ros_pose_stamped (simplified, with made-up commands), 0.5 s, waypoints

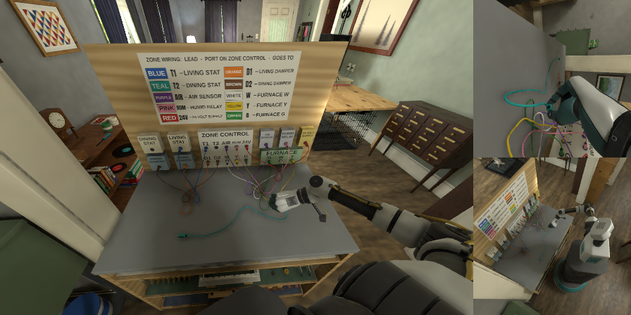R 400 -375 927, 70 11 -70, -12 99 3, 1, tips 7 34 124, 17 54 126, 7 45 63, -10 43 56, -22 42 51. Base. Head -25 39. Camera 68 -42 1557, 71 -32 -63, -42 -91 0
pose: {position: {x: 0.3999, y: -0.3748, z: 0.9266}, orientation: {x: -0.048, y: 0.922, z: 0.039, w: 0.383}}
gripper: {position: 0.0010}
thumb: {thumb_x: 0.0068, thumb_y: 0.0336, thumb_z: 0.1244}
index: {index_x: 0.0168, index_y: 0.0540, index_z: 0.1258}
middle: {middle_x: 0.0068, middle_y: 0.0452, middle_z: 0.0629}
ring: {ring_x: -0.0100, ring_y: 0.0430, ring_z: 0.0558}
little: {little_x: -0.0219, little_y: 0.0419, little_z: 0.0508}
base: {forward: 0.0000, left: 0.0000, turn_left: 0.000}
head: {pan: -0.432, tilt: 0.680}

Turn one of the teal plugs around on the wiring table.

pose: {position: {x: 0.3206, y: -0.4050, z: 0.8842}, orientation: {x: -0.073, y: 0.929, z: 0.028, w: 0.362}}
gripper: {position: 0.0000}
thumb: {thumb_x: 0.0108, thumb_y: 0.0466, thumb_z: 0.1209}
index: {index_x: 0.0189, index_y: 0.0409, index_z: 0.1213}
middle: {middle_x: 0.0068, middle_y: 0.0452, middle_z: 0.0628}
ring: {ring_x: -0.0101, ring_y: 0.0433, ring_z: 0.0556}
little: {little_x: -0.0215, little_y: 0.0419, little_z: 0.0507}
